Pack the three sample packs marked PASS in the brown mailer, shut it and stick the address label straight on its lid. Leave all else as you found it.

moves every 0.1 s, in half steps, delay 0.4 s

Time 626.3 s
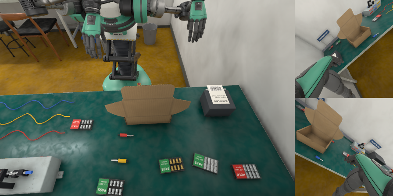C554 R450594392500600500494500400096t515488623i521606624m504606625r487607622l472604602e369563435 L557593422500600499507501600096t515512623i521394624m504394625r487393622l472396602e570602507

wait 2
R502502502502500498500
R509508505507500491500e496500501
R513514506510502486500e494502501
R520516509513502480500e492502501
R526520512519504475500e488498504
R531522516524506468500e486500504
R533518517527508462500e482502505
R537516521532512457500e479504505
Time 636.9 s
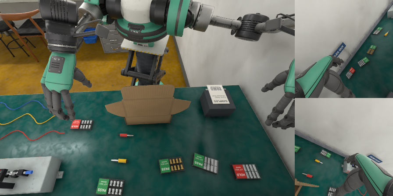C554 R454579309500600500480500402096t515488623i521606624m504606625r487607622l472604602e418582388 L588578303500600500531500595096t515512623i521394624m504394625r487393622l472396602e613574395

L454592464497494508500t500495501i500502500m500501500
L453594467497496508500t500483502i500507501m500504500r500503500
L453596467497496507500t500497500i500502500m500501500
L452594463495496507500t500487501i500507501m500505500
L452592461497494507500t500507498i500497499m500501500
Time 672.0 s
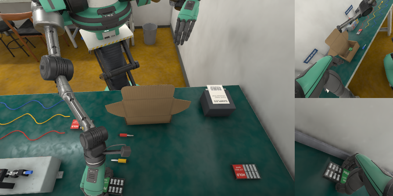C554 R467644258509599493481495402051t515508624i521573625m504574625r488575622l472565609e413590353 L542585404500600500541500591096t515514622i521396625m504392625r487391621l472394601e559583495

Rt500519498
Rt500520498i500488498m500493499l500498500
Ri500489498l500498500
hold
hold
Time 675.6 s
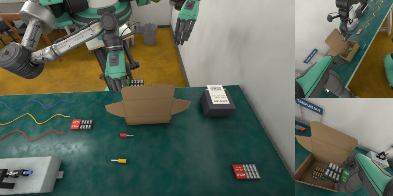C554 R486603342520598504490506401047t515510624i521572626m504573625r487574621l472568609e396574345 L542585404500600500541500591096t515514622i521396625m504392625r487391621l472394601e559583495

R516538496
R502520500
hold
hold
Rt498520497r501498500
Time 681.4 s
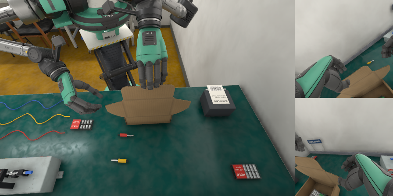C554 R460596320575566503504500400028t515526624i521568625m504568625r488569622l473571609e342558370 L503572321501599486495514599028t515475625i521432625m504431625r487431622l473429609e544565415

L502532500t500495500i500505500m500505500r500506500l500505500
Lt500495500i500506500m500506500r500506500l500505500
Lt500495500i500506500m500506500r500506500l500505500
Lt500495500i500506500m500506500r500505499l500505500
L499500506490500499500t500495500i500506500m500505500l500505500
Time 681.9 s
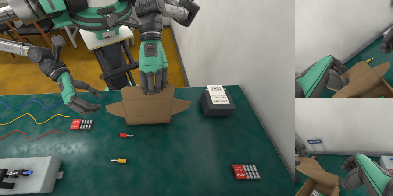C554 R460596320575566503504500400028t515526624i521568625m504568625r488569622l473571609e342558370 L504582321501599486495514599013t515468625i521439626m504439626r487440622l473436609e546567418

L498502514480500499500t500496498i500502499m500501499l500507500
L499504522472500500500t501488495i500505497m500502498
L500506524465498499500t502480491i499509495m501504497r501503499l500502499
L500508524464498499500t503477491i499509496l501503499
L497510523464500499500
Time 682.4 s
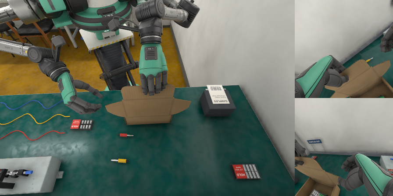C554 R460596320575566503504500400028t515526624i521568625m504568625r488569622l473571609e342558370 L504583321501599484496516599000t515462625i521447626m504447626r487447622l473444609e547569419

L499512522464500499500t502479491m500504498l502503499
L499516520464500499500r500504498l502504498
L499520518464498501500e506544552
L499522518464498501500
L500526516464498501500
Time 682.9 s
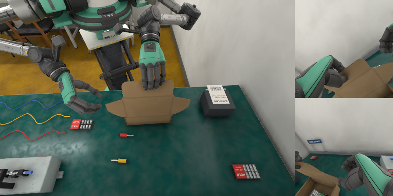C554 R460596320575566503504500400028t515526624i521568625m504568625r488569622l473571609e342558370 L504584326503588452496548588000t515461624i521448625m505447625r488447622l472445610e554580435

L500528512464498501500
L501532508466498501500t503481492l502505498
L501534506466498501500
L501534506464498501500
L501532506464498501500i499510496l501502499e448568542
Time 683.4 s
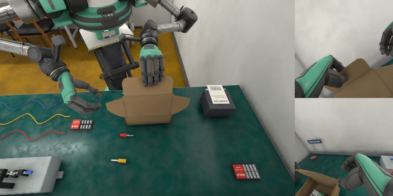C554 R460595320575566503504500400028t515526624i521568625m504568625r488569622l473571609e342558370 L504586331504569428498572569000t515460624i521447625m504447625r487447622l472444610e555590445

L503530504464498501500e445562536
L502532502464498501500e443554527
L502534500465498499500
L502534498465498499500l500501500
L502532498464500499500
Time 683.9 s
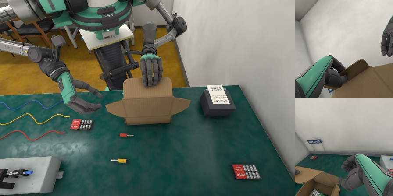C554 R460596320575566503504500400028t515526624i521568625m504568625r488569622l473571609e342558370 L504591333505543410499590543000t515460624i520447625m504447625r487447622l473446609e546606458

L501530496464502499500
L501528494467502499500
L501526494472500500500
L501518496482500501500
R500500500 L499510496492500501500
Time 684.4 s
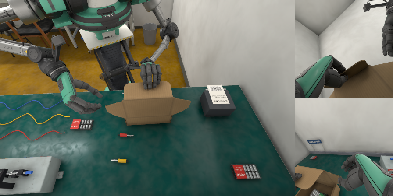C554 R460595320575566503504500400028t515526624i521568625m504568625r488569622l473571609e342558370 L503596333506511401500599511000t515460624i520447625m504447625r487447622l473447609e538613459

hold
hold
L500504500t502484494i500509496m500504498r501503499
Lt501493498i500504499m500502499r500501500
Lt500501500i500499500m500499500r500499500
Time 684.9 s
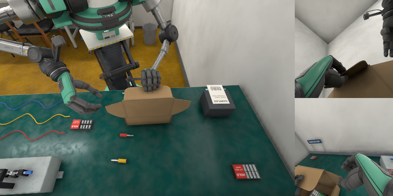C554 R460596320575566503504500400028t515526624i521568625m504568625r488569622l473571609e342558370 L504599333505489401501599489000t515460624i520447625m504447625r487447622l473447609e535613452

Li500499500m500499500r500499500l500499500
Lt500501500i500498500m500498500r500498500l500497500
L501500504t500502500i500498500m500498500r500498500l500497500
L499490533t500505500i499496500m500496500r500495500l500495500
L501480564t500510500i500489499m500490499r501492499l500490500
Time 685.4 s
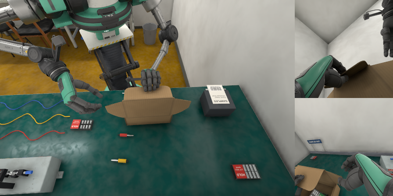C554 R460596320575566503504500400028t515526624i521568625m504568625r488569622l473571609e342558370 L504599333505489401501599489001t515461624i520446625m504445625r487446622l473447609e535613452

L511468577507504503500t500511500i501487499m500488499r501487499l500486500
L524462569513506506500i501492500m500492500r501491500l500488500
L542464536520510511500l500493500
L555468504526514514500l500499500
L560472485531516516500i500501500m500501500
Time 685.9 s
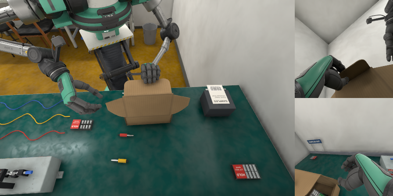C554 R460596320575566503504500400028t515526624i521568625m504568625r488569622l473571609e342558370 L503597342505491401500600491017t515469624i520436625m504437625r487437622l473437609e538613459

L560474483533516515500
L552476484533516515500
L545478487533514517500
L537482489533514517500
L529486488533516515500
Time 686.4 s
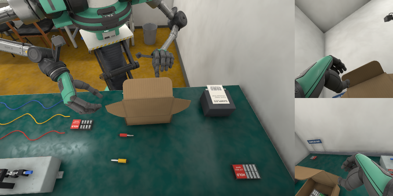C554 R460596320575566503504500400028t515526624i521568625m504568625r488569622l473571609e342558370 L516589346493514401489598514028t515475624i521431625m504432625r488431622l473429609e550603473

L521488489533516515500
L515492492535514515500
L511494492535514515500
L509496493535514515500
L509500491532514513500
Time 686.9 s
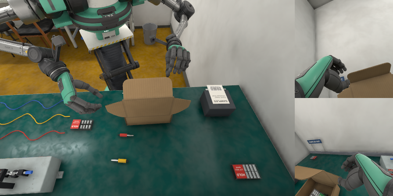C554 R460596320575566503504500400028t515526624i521568625m504568625r488569622l473571609e342558370 L525585343476540412480587545027t515475624i521432625m504432625r488431622l473429609e559591476

L511500490528512512500
L510500488528512512500
L514502486528512512500
L518502485526512512500
L523506480528512512500
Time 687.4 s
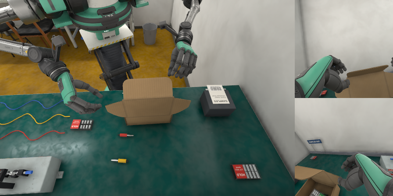C554 R460596320575566503504500400028t515526624i521568625m504568625r488569622l473571609e342558370 L527585342459559431477567571027t515475624i521432625m504432625r488431622l473429609e567570472

L532510473532514511500
L544512467534514513500
L549514462534514513500e463434414
L552518456534514513500e464476408
L552522454534516513500e466512404
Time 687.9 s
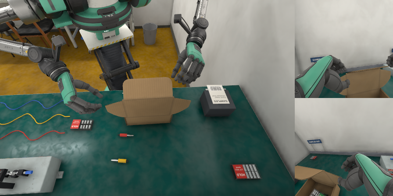C554 R460596320575566503504500400028t515526624i521568625m504568625r488569622l473571609e342558370 L531586338444567452480544587027t515475624i521432625m504432625r488431622l473429609e569546462

Re500498500 L548524455530514514500e466540404
L539524460528512512500e462556407
L522522470520510509500e466556430
L506518483511506504500e478542459
L499510494e492518485
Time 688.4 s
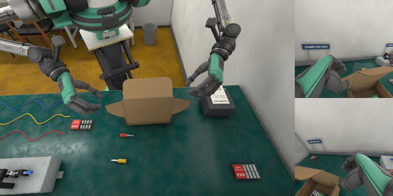C554 R460596320575566503504500400028t515526624i521568625m504568625r488569622l473571609e342558370 L543591328430569483490513599027t515475624i521432625m504432625r488431622l473429609e560534439

L500502500
L500500500500498500500
hold
hold
hold
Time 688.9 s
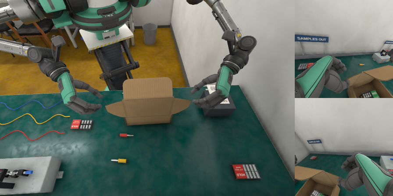C554 R460596320575566503504500400028t515526624i521568625m504568625r488569622l473571609e342558370 L546596323425566497496500600027t515475624i521432625m504432625r488431622l473429609e552545424

hold
hold
Re500506502
hold
Re502512502
hold
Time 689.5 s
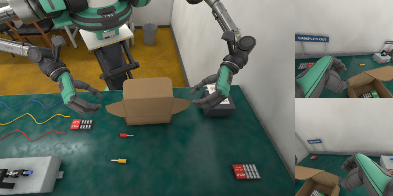C554 R460596320575566503504500400028t515526624i521568625m504568625r488569622l473571609e342558370 L546596323425566496495500600027t515475624i521432625m504432625r488431622l473429609e552545424

Re502516502
R500498500
Re499520504
Re501524504
R502502502t500501500i500498500m500497500r499497500l500498500e505534503 L498500502t500499500i500502500m500501500r500502500l500502500
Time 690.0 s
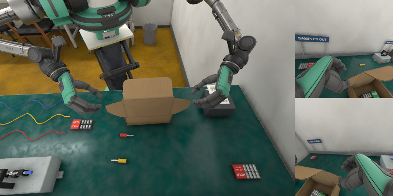C554 R460596320575566503504500400028t515526624i521568625m504568625r488569622l473571609e342560370 L546596323425566496495500600027t515475624i521432625m504432625r488431622l473429609e552545424

R521514503498498500500t500504500i500495500m500495500r499494500l500495500e518570499 L482514503498500500500t500496500i500505500m500504500r500505500l500505500
R539528506496498501500m500495500r500494500l500495500 L464528503496498501500r500505500e515504520
R547536505t500503500i500495500m500494500r500494499l500495500 L456536502496498501500t500496500i500505500m500504500r500505500l500505500e517512518
R545534504t500503500i500495500m500494500r500494499l500494500 L462532500t500497500i500505500m500504500r500505500l500504500
R529522502t500503500i500495500m500494500r500494500l500494500 L478520499t500497500i500505500m500504500r500505500l500504500
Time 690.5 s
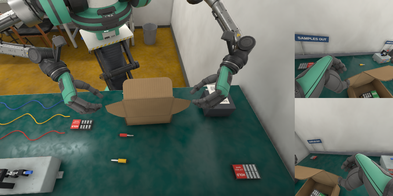C554 R461596320575566503504500400026t515526624i521567625m504566626r487567622l473570609e342566371 L546596323425566496495500600026t515474624i521433625m504433625r488432622l473430609e552545424

Rt500503500i500495500m500494500r500495500l500494500 L490508499t500497500i500505500m500504500r500505500l500504500
R498500502t500503500i500495500m500494500r500495500l500494500 Lt500497500i500505500m500504500r500505500l500504500
R498500502t499504501i500495500m500494500r500495500l500494500 Lt500496500i500505500m500504500r500505500l500504500
Rt499504500i500494500l500495500 Lt500496500i500505500m500504500r500505500l500504500
Rt500505500m500499499 Lt500496500i500505500m500504500r500505500l500504500
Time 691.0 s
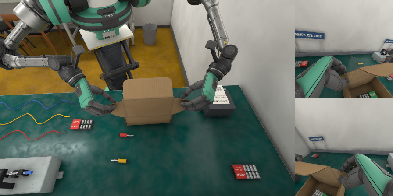C554 R471603320575566503505498400012t515532624i521559625m504557626r487557622l472560610e352585369 L537603323425566494494502600013t515468624i521441625m504439625r488440622l473438609e555547427

R501500506500510500500 L501500506500490500500t500498500m500504500l500504500
R500500512500522500500t501508497i500496498m500496498r500495500l500496500 L499500510500478500500t500501500m500505500l500504500
R501502518500530500500t501515494i499492496m500493497r501497499 L498500516500470500500t500493498i500505498m500500499r500502499l500506500
R503502518500534500500t502522491i499489495m501492497r501495498 L497500519500466500500t501484494i500508496m500501498r500503499
R505502518500536498500i499491496r501495498 L494500517500464500500t502478491i499511495m500502497r500503498
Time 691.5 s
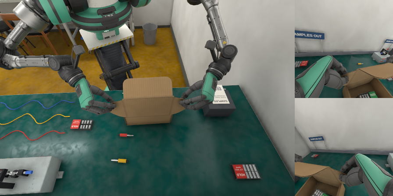C554 R470603321575566502504498400001t515536625i521552626m504552626r487552622l472553610e352585369 L537603323425566494493502600002t515464624i521448626m504446625r488448622l473444609e555547427

R504500516500538498500r501496498 L494498517500462500500r501504498
R507502517502538500500r501495498 L492498517500464502500t502481493m501503499r501505498
R509502517502536498500 L492498515502464502500
R511502519504536497500 L490500514503464504500
R511502519506536497500e575536499 L486500514505464505500e498480512
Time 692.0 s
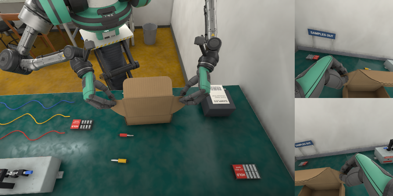C554 R471603324573565480476498403000t515537624i521550625m505551625r487551622l472549610e359596371 L537603326430566472465502593000t515462623i521449625m504447624r487447622l472450609e560540437

R515502518507536495500e577530499 L484500514507466507500e499488510
R517502518509536493500 L482502515507466507500e501496506
R518502515509534491500 L479500511507466509500e502506502
R520502515507534491500 L475500512508466511500e507516503
R522502513507534491500e580524523 L473500510506466511500e506524497
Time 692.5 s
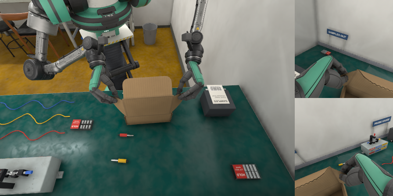C554 R472603327564565459445501416000t515538624i521551625m505551626r487550622l472549610e376608372 L535603329441565452436498576000t515461624i520449625m505447624r487448622l472450609e561533444

R524502513504534489500e592540559 L473500506504468512500e505530491
R524506515503534490500e593546581 L473504506500468512500e504538487
R524508515500534488500e585532581 L471504506496468513500i499514494e504542485
R525512519492528489500e559520568 L469508511490472512500e504552489
R524516525482522490500e529514548 L468514515481480509500e508566499
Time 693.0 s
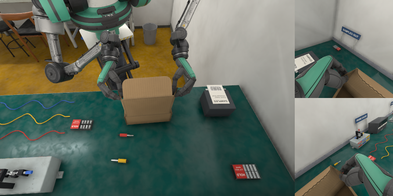C554 R476603330554563444422512438000t516538624i521551625m505550625r488548621l472549610e396614374 L531603332454564438415488552000t515461624i520448626m505448624r488450621l473451609e563535445

R520524529475510492500 L471520520473490506500e513600522
R515530532469502494500 L475526526466500505500e511632547
R509532531467496497500t500521492m500491496r500499500e459514524 L481530525464504503500e501640563
R506534527467494497500e461516534 L485530522466504501500e488634567
R503534524471492498500e462512530 L486530518470506500500e474624569
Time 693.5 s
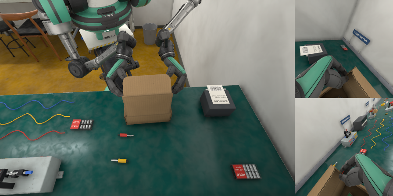C554 R480605335542553426410516460000t516537624i521553626m505552626r488547621l472549610e414621391 L526605336467554422406485530000t515462624i519446626m505447624r488452621l473451609e564547444

R499534520474492502500 L492530515471508498500e464612570
R498532516476490503500 L498530512473510496500e456598569
R497526510482488505500t499520491 L499524510481510495500e463568554
R499518506491490505500e473502510 L499516504491508495500e476536532
R502512502497492505500e486504512 L496510499497506496500e490516514
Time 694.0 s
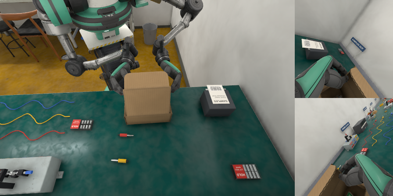C554 R479610342542529414410506458000t517538624i521553626m504553626r488547621l472549610e405625398 L526610343468529410405495532001t515462624i519446626m505446625r488452621l473451609e564580460

R504508499
hold
hold
L493504497t502486495i501512496m500503499
L494504499t500495499i501504499m500501500r500501500e495508505
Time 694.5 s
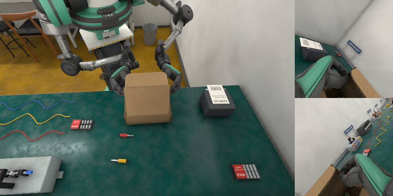C554 R478613344545519413412497453000t516538624i521553625m504552626r488548622l472549610e398625400 L527613345466520408407504536000t515462624i519446626m505447624r488451621l473451609e557595471

Lt500501500i499500500m500499500r500499500l500499500
Lt500501500i499499500m500498500r500499500l500498500
Lt500501499i499498499r500498500l500497500
L498504502t500502500i500498500m500497500r500497500l500497500
L502502524t500505500i500494499m500494500r500492500l500495500e496502531
L505496548502504500500t500511500i501485499m500488500r500485501l499487500e494496557
